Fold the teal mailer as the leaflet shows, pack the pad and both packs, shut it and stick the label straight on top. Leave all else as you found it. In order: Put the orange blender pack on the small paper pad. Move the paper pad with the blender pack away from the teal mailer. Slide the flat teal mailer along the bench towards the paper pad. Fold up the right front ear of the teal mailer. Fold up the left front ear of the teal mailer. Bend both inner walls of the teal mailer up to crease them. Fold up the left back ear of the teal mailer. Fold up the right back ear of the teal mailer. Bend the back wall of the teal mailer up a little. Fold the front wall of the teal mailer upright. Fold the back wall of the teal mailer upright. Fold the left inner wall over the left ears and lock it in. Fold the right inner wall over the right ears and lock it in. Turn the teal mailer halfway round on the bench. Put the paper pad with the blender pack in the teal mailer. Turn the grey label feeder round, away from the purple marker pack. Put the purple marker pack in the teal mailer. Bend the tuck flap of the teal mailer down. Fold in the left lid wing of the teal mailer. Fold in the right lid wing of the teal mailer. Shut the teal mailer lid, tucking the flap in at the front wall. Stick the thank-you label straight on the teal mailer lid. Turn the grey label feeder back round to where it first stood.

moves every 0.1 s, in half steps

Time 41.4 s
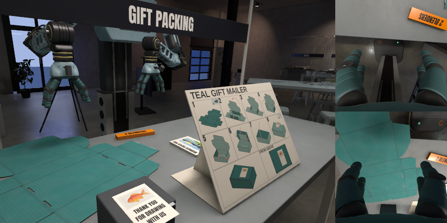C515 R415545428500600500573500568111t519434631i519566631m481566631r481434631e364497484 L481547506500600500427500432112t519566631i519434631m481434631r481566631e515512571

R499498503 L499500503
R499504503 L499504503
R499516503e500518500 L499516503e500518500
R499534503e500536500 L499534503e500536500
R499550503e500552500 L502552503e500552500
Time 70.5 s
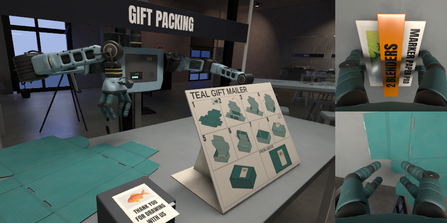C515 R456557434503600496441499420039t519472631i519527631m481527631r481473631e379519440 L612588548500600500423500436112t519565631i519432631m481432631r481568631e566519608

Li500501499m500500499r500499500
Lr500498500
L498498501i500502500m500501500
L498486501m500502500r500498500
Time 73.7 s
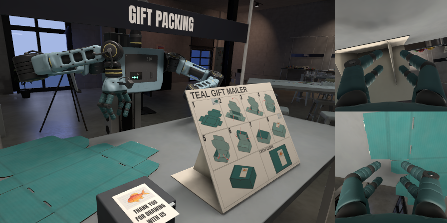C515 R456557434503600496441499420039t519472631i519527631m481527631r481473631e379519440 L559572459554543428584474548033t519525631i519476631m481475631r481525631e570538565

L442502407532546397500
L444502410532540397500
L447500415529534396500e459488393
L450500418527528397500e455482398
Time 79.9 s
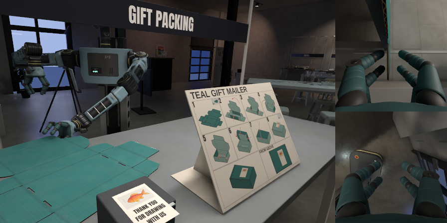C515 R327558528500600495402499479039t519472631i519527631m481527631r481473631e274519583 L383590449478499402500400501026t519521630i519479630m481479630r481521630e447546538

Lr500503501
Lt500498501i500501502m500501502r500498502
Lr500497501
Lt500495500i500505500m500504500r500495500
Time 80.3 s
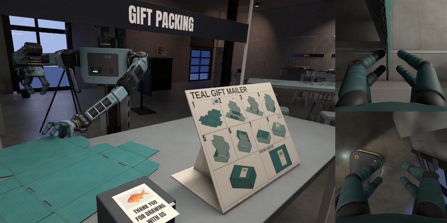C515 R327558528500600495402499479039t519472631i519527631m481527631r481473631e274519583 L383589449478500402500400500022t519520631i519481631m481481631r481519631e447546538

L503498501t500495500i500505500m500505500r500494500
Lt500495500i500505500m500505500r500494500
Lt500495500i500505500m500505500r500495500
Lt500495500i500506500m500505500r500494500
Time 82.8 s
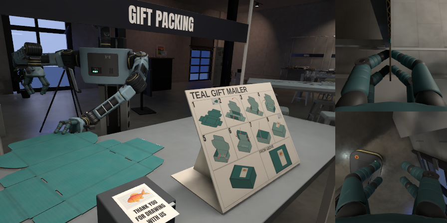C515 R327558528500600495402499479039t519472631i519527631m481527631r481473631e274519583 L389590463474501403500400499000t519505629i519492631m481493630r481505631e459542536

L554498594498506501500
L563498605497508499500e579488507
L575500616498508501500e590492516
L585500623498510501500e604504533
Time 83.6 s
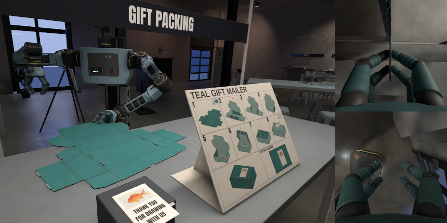C515 R327558528500600495402499479039t519472631i519527631m481527631r481473631e274519583 L418590504464501407500400499000t519505629i519492631m481493630r481505631e496543549

L624500634497510499500e631494641
L627498631497510499500e619472649
L627498624497510499500e598454646
L624500616497510499500e578436631
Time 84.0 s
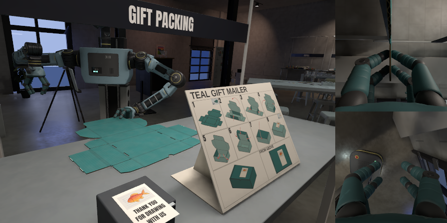C515 R327557528500600495402499479039t519472631i519527631m481527631r481473631e274519583 L439589525459501409500400499000t519505629i519492631m481493630r481505631e517540573

L618502606497508499500e557432613
L610502599497508499500
L602502590498506501500
L594500582498506501500
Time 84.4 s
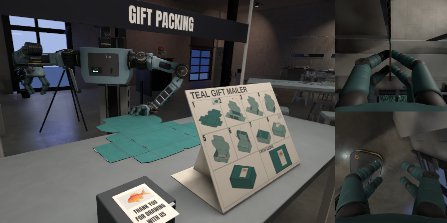C515 R327557528500600495402499479039t519472631i519527631m481527631r481473631e275519583 L457589542455501411500400499000t519505629i519492631m481493630r481505631e525528590

L580500569
L572500560
L560500549500502500500t500484491m500529480
L550500541
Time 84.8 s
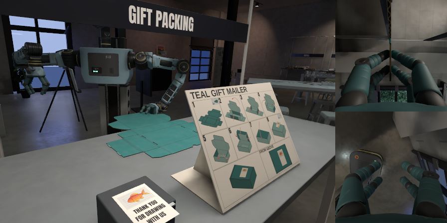C515 R327557528500600495402499479039t519472631i519527631m481527631r481473631e275519583 L469589552453500412500400499000t519505629i519492631m481493630r481505631e527521597

L540500534500502500500
L532500529
L526500524
L520500518
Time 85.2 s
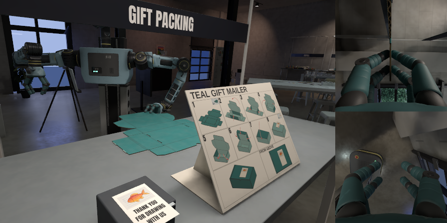C515 R327557528500600495402499479039t519472631i519527631m481527631r481473631e275519583 L474590556452500412500400499000t519505630i519492631m481493630r481505631e527518599

L512500511
hold
hold
hold
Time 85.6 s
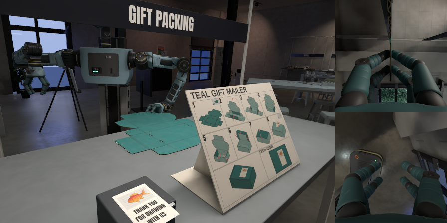C515 R327557528500600495402499479039t519472631i519527631m481527631r481473631e275519583 L476590557452500412500400500000t519505630i519492631m481493630r481505631e527518599

hold
L499498503
Lt500492496i500516492m500516492r500484492
Lt500501500i500501500m500501500r500501500
Lt500502500i500498500m500498500r500502500
Lt500504500i500496500m500496500r500504500
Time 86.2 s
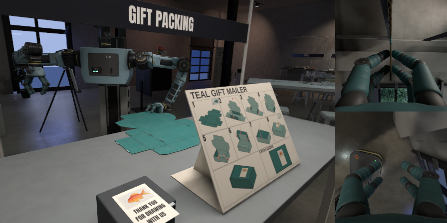C515 R327557528500600495402499479039t519472631i519527631m481527631r481473631e275519583 L476589557453500412500400499001t519508630i519490631m481491631r481508631e527518599

Lt500508500i500492499m500492499r500509499
Lt500509501i500492500m500491500r500510500
Lt500506501i500495500m500494500r500507500
Lm500498500
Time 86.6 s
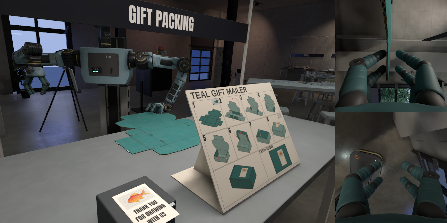C515 R327557528500600495402499479039t519472631i519527631m481527631r481473631e275519583 L476589557453500412500400500017t519516631i519483631m481483631r481517631e527518599

Lt500508500i500493500m500493500r500508500
Li500493500r500507500
Lt500506500
hold
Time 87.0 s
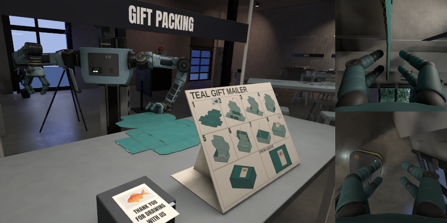C515 R327557528500600495402499479039t519472631i519527631m481527631r481473631e275519583 L476589557453500412500400500030t519523631i519477631m481477631r481523631e527518599

L503500508t500504500i500495500m500496500r500504500
L511500519i500496500r500504500
L519500535t500504500i500496500m500496500r500504500
L527498551
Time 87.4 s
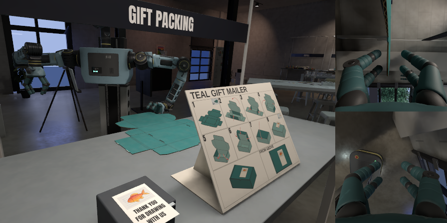C515 R327557528500600495402499479039t519472631i519527631m481527631r481473631e275519583 L478590561453500412500400499039t519527631i519473631m481473631r481527631e527517599

L531490561t500503500i500497500m500497500r500503500
L534476564
Re498500501 L531450549499498506500e499458513
L523416520496494515500
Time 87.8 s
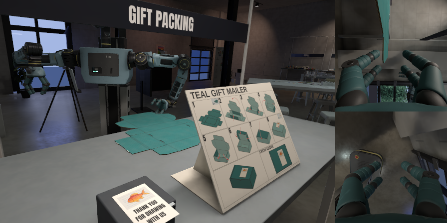C515 R327557528500600495402499479039t519472631i519527631m481527631r481473631e275519583 L483584570453500412501400499043t519530631i519471631m481471631r481529631e527514601

L517398474493484536500
L512400425489472563500
L511416384486462587500
L512428357486456604500
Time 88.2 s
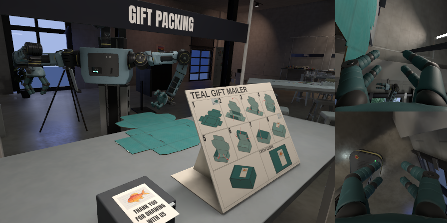C515 R327557528500600495402499479039t519472631i519527631m481527631r481473631e275519583 L486570560468484407530405506043t519530631i519470631m481471631r481530631e526506603

L512436342484452612500
L511438338484450617500
L511438338483450618500
L511438341486450618500
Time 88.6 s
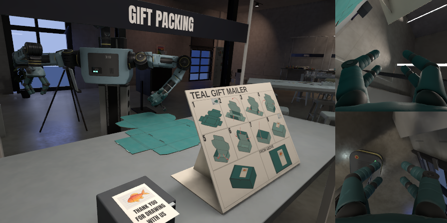C515 R327557528500600495402499479039t519472631i519527631m481527631r481473631e275519583 L490557529518467407581451533043t519530631i519470631m481471631r481530631e527516598

L509446349486460623500
L506458366486476625500
L503478390483496629500
L502498414478512633500
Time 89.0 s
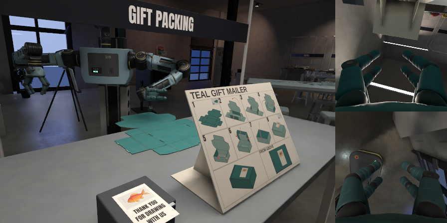C515 R327558527500600495402499479039t519472631i519527631m481527631r481473631e275519583 L492552507548485414587519545043t519530631i519470631m481471631r481530631e525524587

L497512432478522635500
L491518441482524638500
L481518443490520639500
L473518446500516640500
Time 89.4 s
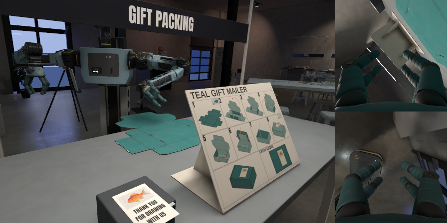C515 R327557528500600495402499479039t519472631i519527631m481527631r481473631e274519583 L490556496539512409550581532043t519530631i519470631m481471631r481530631e526521588

L464516447509508639500
L456514450520502636500
L449510450530494634500
L442508450539488630500
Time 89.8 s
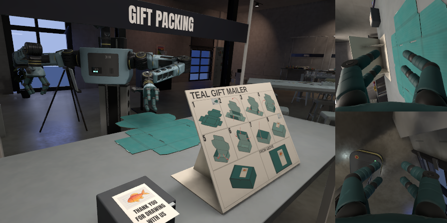C515 R327557528500600495402499479039t519472631i519527631m481527631r481473631e275519583 L483560487516545412478588542043t519530631i519470631m481471631r481530631e526517589

L435504450548482625500
L428504450558474618500e485512431
L420502450568470611500e475512409
L414502452576466603500e461516391
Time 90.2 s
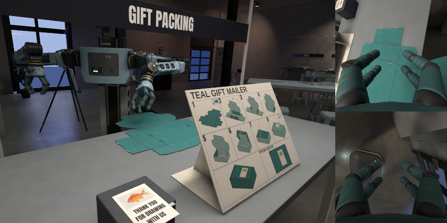C515 R327557528500600495402499479039t519472631i519527631m481527631r481473631e274519583 L471562479487574434425535555043t519530631i519470631m481471631r481530631e524519579

L410502452586462592500
L402502455592460580500
L400504456599460568500
L401506461600460558500
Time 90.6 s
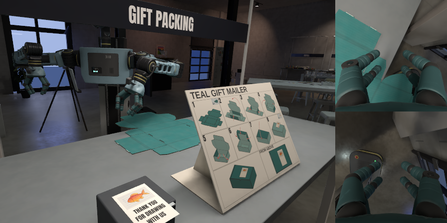C515 R327557528500600495402499479039t519472631i519527631m481527631r481473631e274519583 L454564471459587474412469535043t519530631i519470631m481471631r481530631e512523557

L414504466589466546500
L433504475570474535500
L458502485543484521500
L481502493521490510500
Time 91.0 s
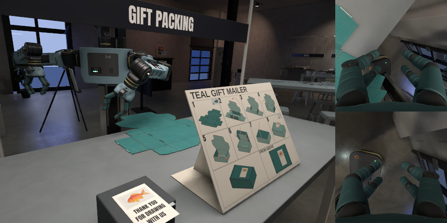C515 R327558527500600495402499479039t519472631i519527631m481527631r481473631e274519583 L443564467444583501417444507043t519530631i519470631m481471631r481530631e494525541

L494500499507496503500
hold
hold
hold
B502501504
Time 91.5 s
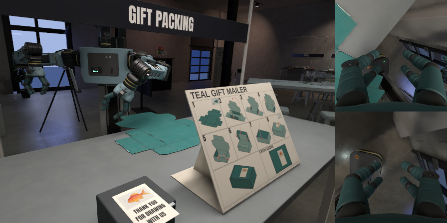C515 R327558528500600495402499479039t519472631i519527631m481527631r481473631e274519584 L442564467443582502418443503043t519530631i519470631m481471631r481530631e492525540

B506505516
B512510533
B517516549
B522520562
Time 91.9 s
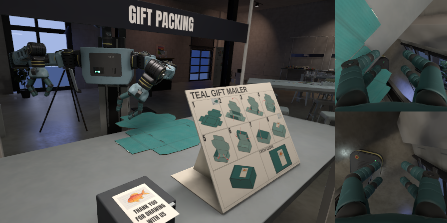C515 R341558515501600495405499470039t519472631i519527631m481527631r481473631e281519569 L462564467443582496418443495043t519530631i519470631m481471631r481530631e502525544

B524523569
B525523571
B523522568
L499496506 B521520561
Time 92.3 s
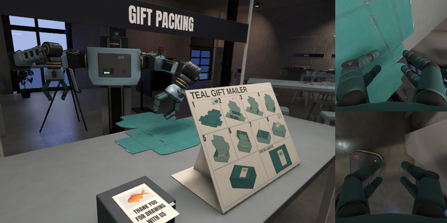C515 R369558497501600495412499453039t519472631i519527631m481527631r481473631e302519537 L496564471444582486420443481043t519530631i519470631m481471631r481530631e524525555

B517516548
B511510531
B505504515
B507500513
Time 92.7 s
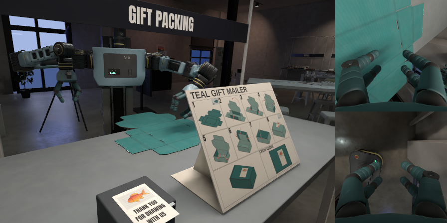C515 R386557490501600495417498445039t519472631i519527631m481527631r481473631e316519522 L516565477446582481423442473043t519530631i519470631m481471631r481530631e535525563

B517499524
B530500543
B540502558
B547503567
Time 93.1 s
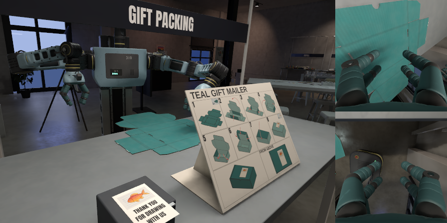C515 R405558474503600496425499434039t519472631i519527631m481527631r481473631e328519502 L535564478449582474427443463043t519530631i519470631m481471631r481530631e541525565

B549502569
B546502566
B538501557
B528501542
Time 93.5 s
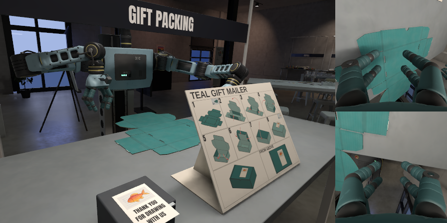C515 R435558458503600496438499422039t519472631i519527631m481527631r481473631e356519470 L563565484454582466435443450043t519530631i519470631m481471631r481530631e553525572

B516500524
hold
hold
hold
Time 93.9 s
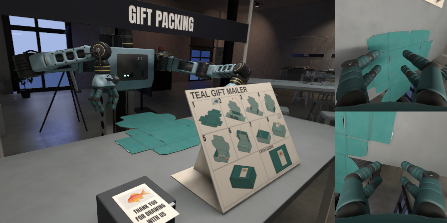C515 R439557456503600496440499420039t519472631i519527631m481527631r481473631e362519464 L566564486455582464436443449043t519530631i519470631m481471631r481530631e556525575

hold
hold
hold
hold
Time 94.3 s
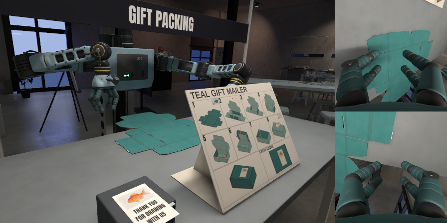C515 R439558456503600496440499420039t519472631i519527631m481527631r481473631e363519464 L566564486455582464436443449043t519530631i519470631m481471631r481530631e556525574

hold
hold
hold
hold
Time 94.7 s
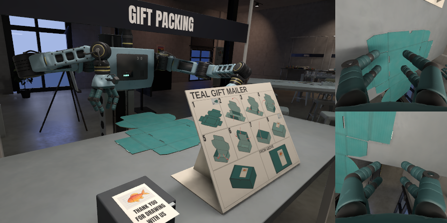C515 R439558456503600496440499420039t519472631i519527631m481527631r481473631e363519464 L566564486455582464436443449043t519530631i519470631m481471631r481530631e556525574

Lt500505502i500495502m500494502r500505502
Lt500517503i500483503m500483503r500517503
Lt500528501i500471501m500471501r500529501
Lt500528499i500469499m500469499r500531499
